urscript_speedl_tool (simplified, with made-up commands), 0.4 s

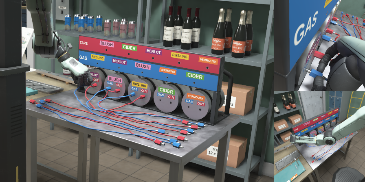R -238 510 1964, 19 94 29, 84 0 -54, 2, tips 23 40 129, 26 68 132, 8 54 76, -13 52 68. Base. Camera 558, 2 25 97, 100 -7 0

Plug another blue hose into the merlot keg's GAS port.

speedl(in_tool([0.017, -0.002, -0.008, 0.00, 0.10, 0.00]), a=5)
rq_move(255)
set_thumb([0.000, 0.003, 0.000])
set_index([0.000, 0.000, 0.000])
set_middle([0.000, 0.000, 0.000])
set_ring([0.000, 0.000, 0.000])
set_base([0.000, 0.000, 0.000])
